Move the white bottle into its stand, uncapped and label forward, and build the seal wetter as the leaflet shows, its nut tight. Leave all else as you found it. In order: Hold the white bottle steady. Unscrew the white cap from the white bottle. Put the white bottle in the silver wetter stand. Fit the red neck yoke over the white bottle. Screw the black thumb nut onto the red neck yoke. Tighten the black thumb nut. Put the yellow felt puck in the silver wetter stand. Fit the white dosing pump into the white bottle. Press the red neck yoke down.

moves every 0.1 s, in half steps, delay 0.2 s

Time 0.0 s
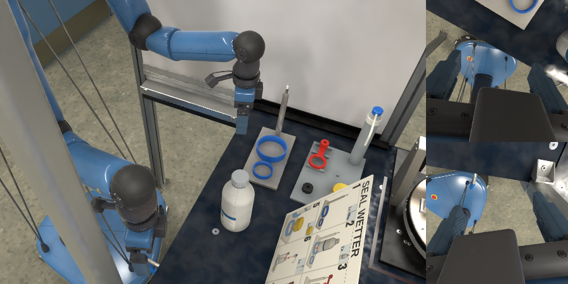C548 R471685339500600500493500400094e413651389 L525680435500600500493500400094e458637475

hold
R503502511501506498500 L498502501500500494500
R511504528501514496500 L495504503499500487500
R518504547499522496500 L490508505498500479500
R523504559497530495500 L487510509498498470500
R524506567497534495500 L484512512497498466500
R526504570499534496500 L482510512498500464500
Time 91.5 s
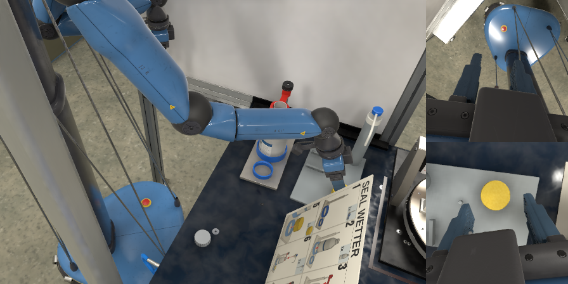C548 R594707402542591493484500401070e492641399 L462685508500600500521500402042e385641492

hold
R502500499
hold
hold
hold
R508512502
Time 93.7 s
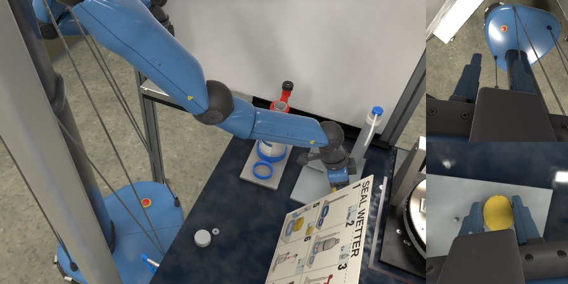C548 R600719402541591493484500401041e503633400 L462685508500600500521500402042e385641492

R483458508499488502500
R463464514501478504500
R431472522501462504500
R407480525500448506500
R395484526501442504500
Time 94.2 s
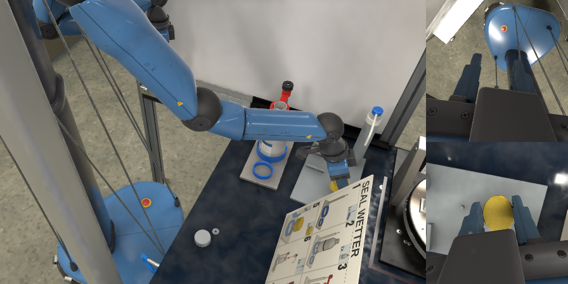C548 R595710405540592498496500400041e490642399 L462685508500600500521500402042e385641492

R393486525501442502500
R390492527499444502500
R391496531500444500500
R397504541503446497500
R405510548505450497500
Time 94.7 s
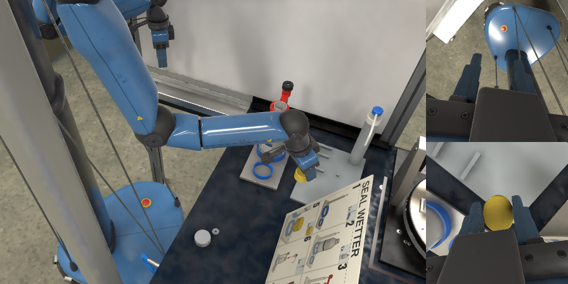C548 R566706412534593518547500412041e464650396 L462685508500600500521500402042e385641492

R423514551505458497500
R447514547503470497500
R471510527502484499500
R491504510
hold
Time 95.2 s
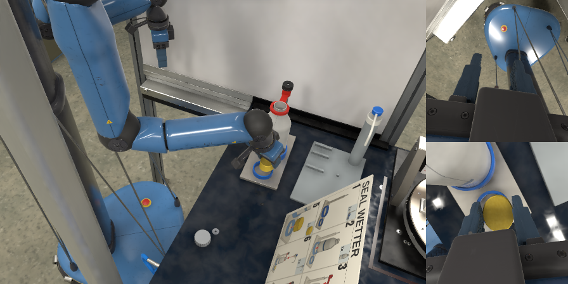C548 R545708424527591532577500436041e450651395 L462685508500600500521500402042e385641492

hold
R502510501505500495500
R503520503511500491500
R499522502513500491500
R500518500511500491500
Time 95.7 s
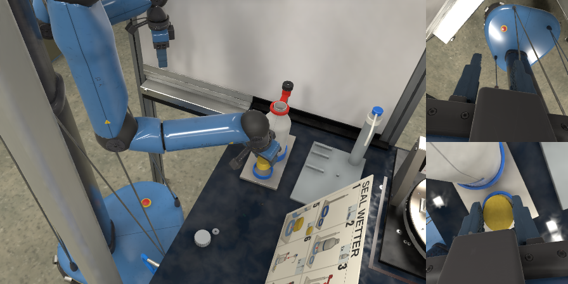C548 R545710425529589535577500437041e448651395 L462685508500600500521500402042e385641492

R501516498506500493500
R498512499
R497506497
R495502495
R497504497492500506500
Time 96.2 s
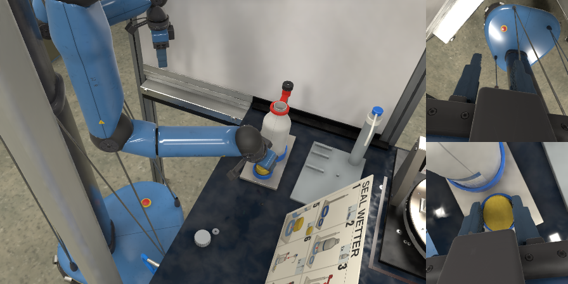C548 R545715424534585541577500437041e446651395 L462685508500600500521500402042e385641492

R500508500484500512500
R501514502487500511500
R503516503492500506500
R501508502497500503500
R500502500
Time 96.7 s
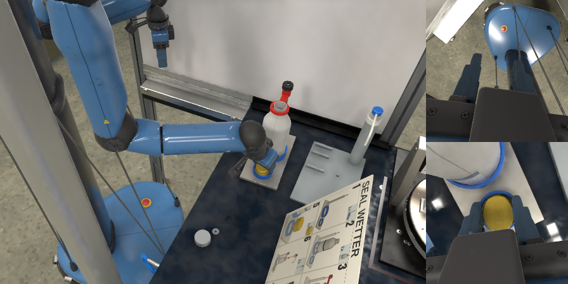C548 R545717424528590533577500437041e450651395 L462685508500600500521500402042e385641492

hold
hold
R500502500499500502517
hold
hold
hold
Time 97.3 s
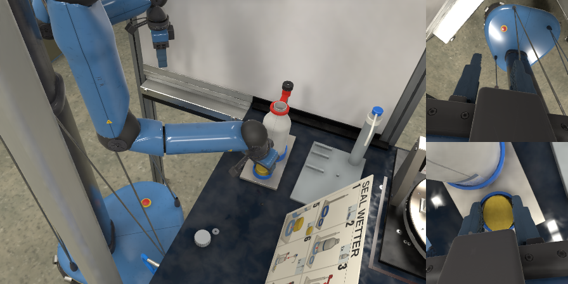C548 R545718425527591533577500437042e451651396 L462685508500600500521500402042e385641492

hold
hold
R497492497
R490474491
R495458482501504498500
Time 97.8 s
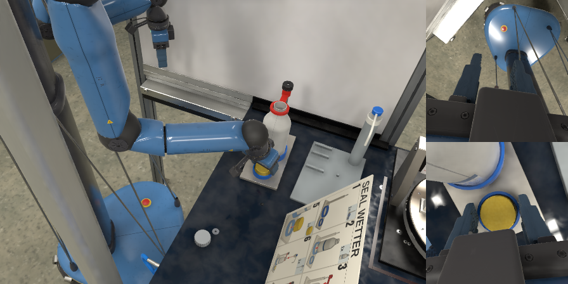C548 R544717424526591532577500437058e451651395 L462685508500600500521500402042e385641492

R505454474501510498500
R527450470502520499503
R555444468503534497500
R574440473503544497500
R584440484504548495500
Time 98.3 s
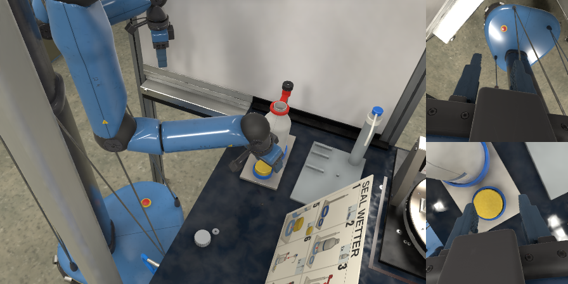C548 R550704417533590529566500425059e451651395 L462685508500600500521500402042e385641492

R585440500504548493500
R585440510505548491500
R582442517503546488500
R581442523501546488500
R579442529501546488500
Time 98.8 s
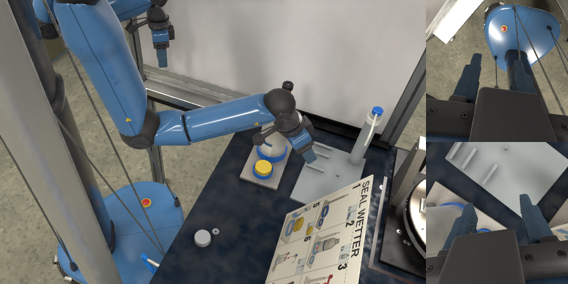C548 R573688417549586514527500404061e466650398 L462685508500600500521500402042e385641492

R579444535502544486500
R576448540501542484500
R575450544499542483500
R572454546495542480500
R571458550493542475500
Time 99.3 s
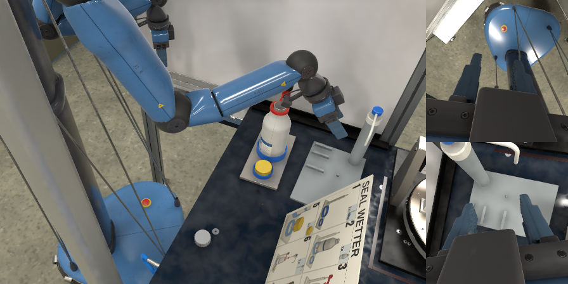C548 R595673427561578490485500401061e485643407 L462685508500600500521500402042e385641492

R559472548492538471500
R543490537490528470500
R525508522487518471500
R507522506487508473500
R496524499491500481500
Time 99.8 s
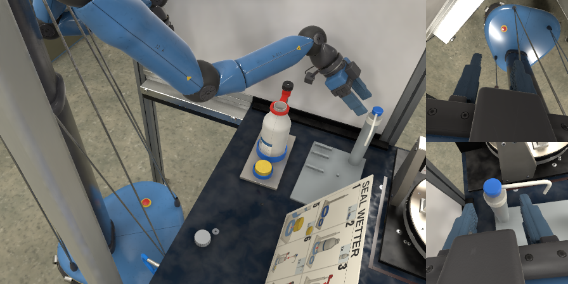C548 R609667438573558464455500411061e496634421 L462685508500600500521500402042e385641492

R495514496496498491500
hold
hold
hold
R512506493500504500500
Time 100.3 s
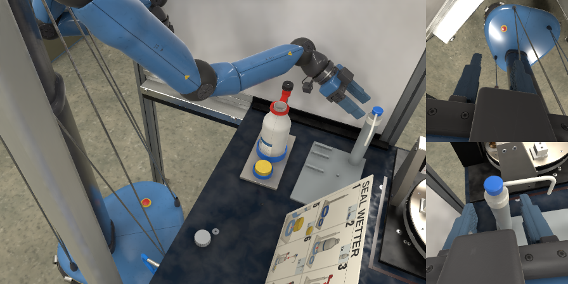C548 R609670438577550461455500411061e494635421 L462685508500600500521500402042e385641492

R527512487500506500500
R537518481500506500500
R539524480500504500486
R535522481
R527518485
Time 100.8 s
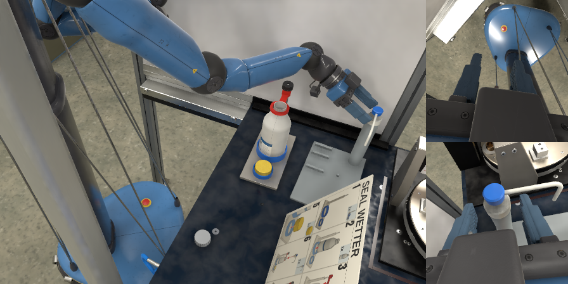C548 R616675434576550458451500413061e502629423 L462685508500600500521500402042e385641492

R515510490
hold
hold
R498498501500500500460
R498500499500500500460
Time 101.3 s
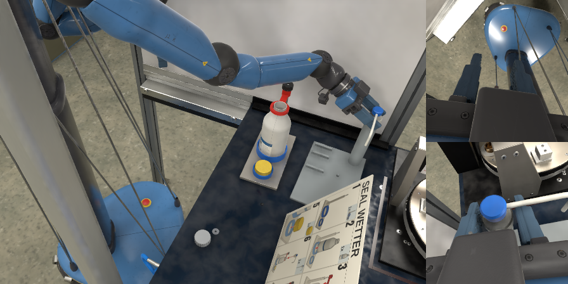C548 R620677432576550458451500413047e506625423 L462685508500600500521500402042e385641492

R500500500500500500490
R500500500499500502490
R500500500500500500490
R500500500500500500500
hold
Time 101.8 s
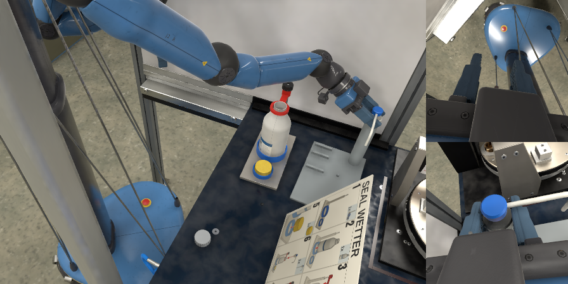C548 R620677432576550458451500413038e506625423 L462685508500600500521500402042e385641492

hold
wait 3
R500476500
R500448500
R500420500
R499402498
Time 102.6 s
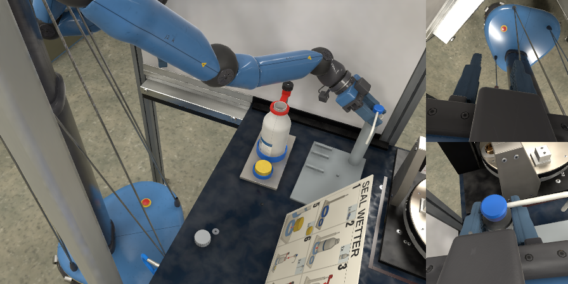C548 R620672432576550458452500413038e505627423 L462685508500600500521500402042e385641492

R500392500
R500392500
R500390500
R500394500
R498412501
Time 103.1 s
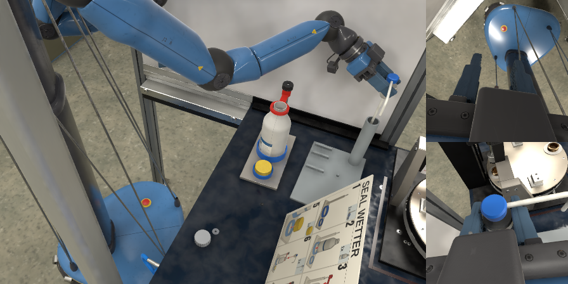C548 R620640432576550458452500412038e504627422 L462685508500600500521500402042e385641492

R487436501
R459460507
R430476513
R408484517
R395486518
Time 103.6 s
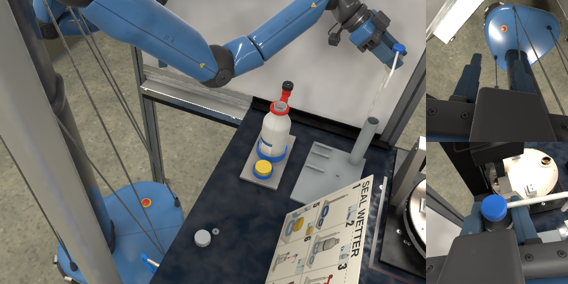C548 R611627434576550459452500412038e502629424 L462685508500600500521500402042e385641492

R391486517
R394486515500500500500
R394484513500498500500
R394484515500498500500
R394490515498496499500
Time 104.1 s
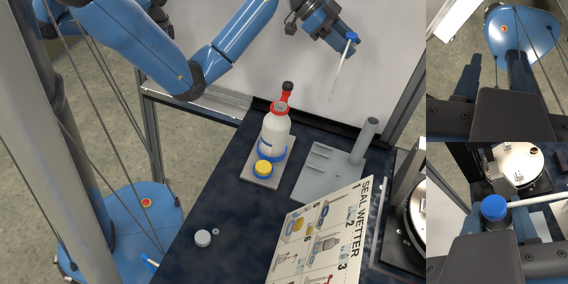C548 R579622439577550460454500411038e485639423 L462685508500600500521500402042e385641492

R396496514498494499500
R409504511500492500500
R431508509500492500500
R463506506
hold
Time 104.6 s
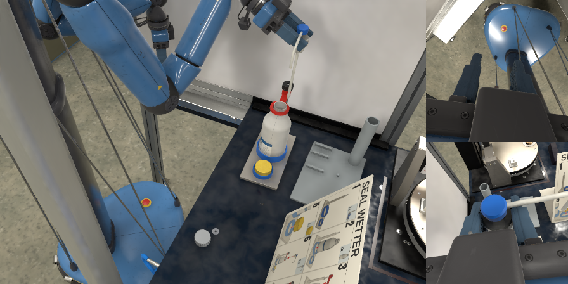C548 R555622442580550465460500408038e470646418 L462685508500600500521500402042e385641492

R502502501
hold
R500504500
R500520500
R501540498
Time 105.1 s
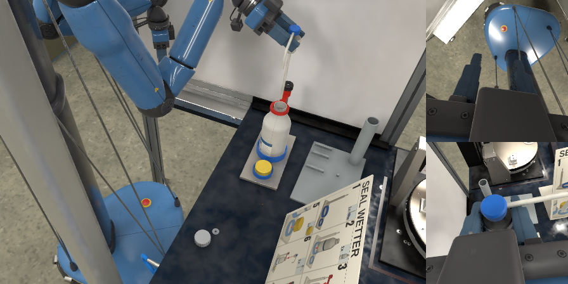C548 R555623443579550465460500409038e469646418 L462685508500600500521500402042e385641492

R501566498
R500584500
R500592500
R500594500
R500594500
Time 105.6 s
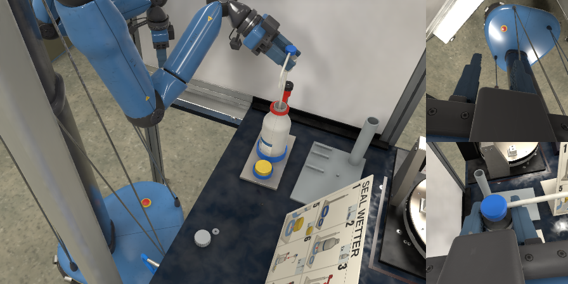C548 R555644442579549465459500409038e462649410 L462685508500600500521500402042e385641492

R498590499
R498578499
R500564500
R500548500
R500536500
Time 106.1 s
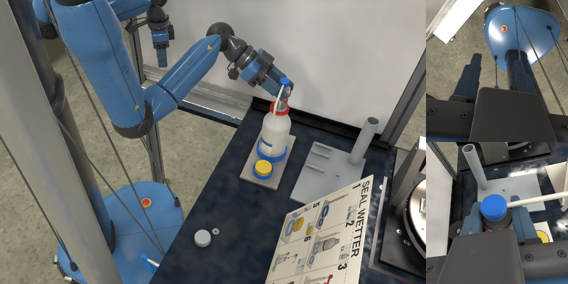C548 R555664442579549465459500409038e457651404 L462685508500600500521500402042e385641492

R498530499
R498526499
R499516502
hold
R499504502501500502500
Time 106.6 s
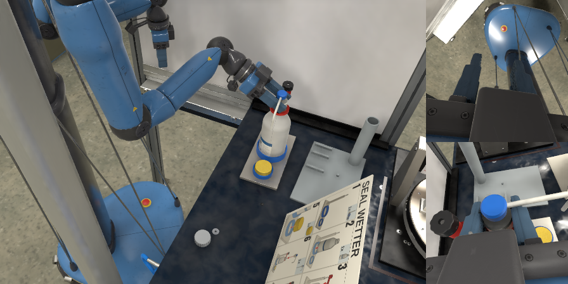C548 R555672442580549465459500409038e456651404 L462685508500600500520500402042e385641492

hold
R501506502501500502518
hold
hold
R500502500
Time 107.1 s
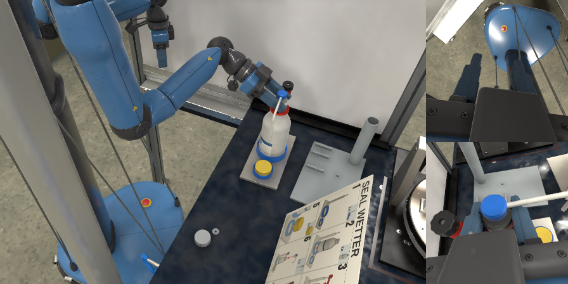C548 R555672442579550465459500409052e456651404 L462685508500600500521500402042e385641492

R498500499
R481490507
R465478515
R453468520
R445468518501500502514
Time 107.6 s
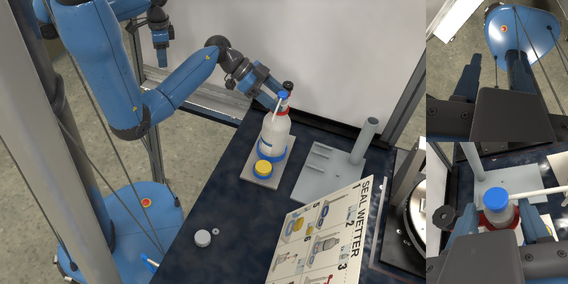C548 R551670444579550465459500409056e455651403 L462685508500600500521500402042e385641492

R442488498505494512500
R441510473510490524500
R438524449513486535500
R431532436513482541500
R424534432513478543500
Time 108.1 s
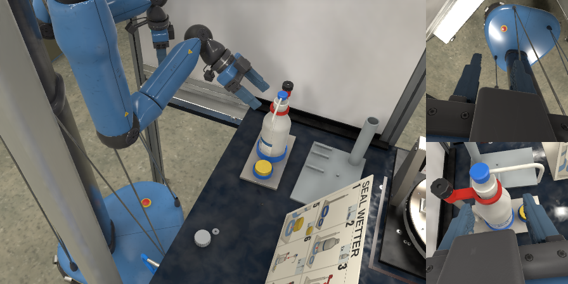C548 R535669441572565474466500406070e447651393 L462685508500600500521500402042e385641492

R419534433511476543500
R417530435508476544500
R414528436506476543500
R412528437504474543500
R409526439502472542500
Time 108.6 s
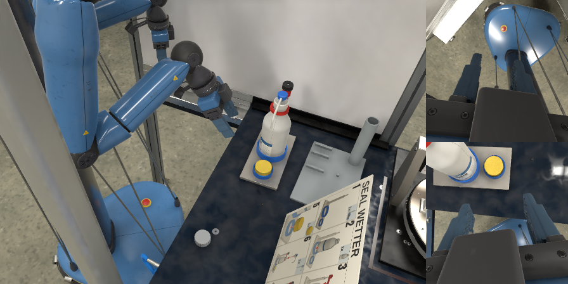C548 R513678422542590495489500401070e427647379 L462685508500600500521500402042e385641492

R408524436499472541500
R409524439497472541500
R422520446496474534500
R437516457494480527500
R465510476496488515500
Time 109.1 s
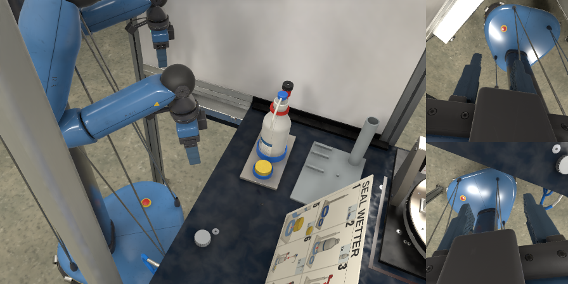C548 R489684406507600502516501401070e409642385 L462685508500600500521500402042e385641492

R490504491498496506500
R501500498
hold
hold
hold
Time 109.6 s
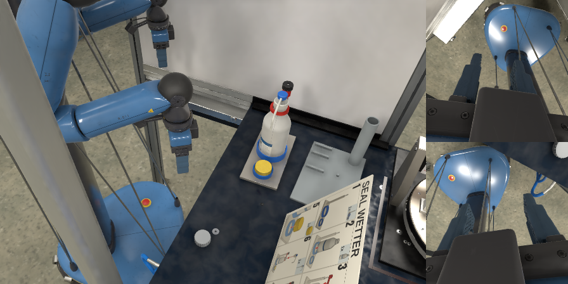C548 R484685403500600500521500402070e407641387 L462685508500600500521500402042e385641492

hold
hold
hold
R500500500
hold
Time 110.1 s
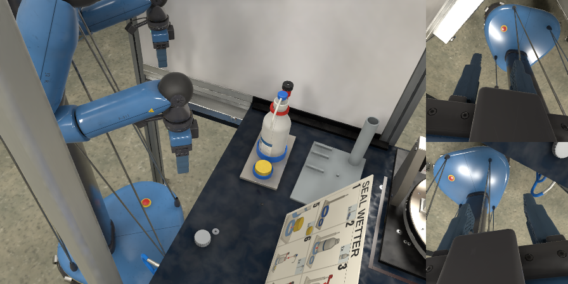C548 R484685403500600500521500402070e407641387 L462685508500600500521500402042e385641492

hold
hold
hold
hold
hold
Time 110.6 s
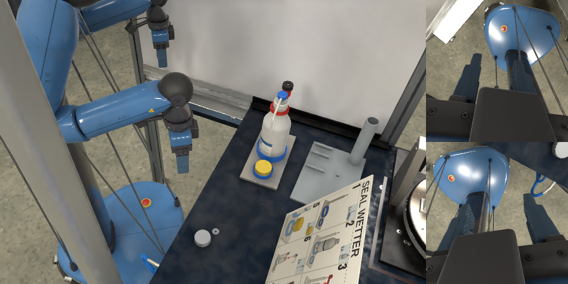C548 R484685403500600500521500402070e407641387 L462685508500600500521500402042e385641492

done
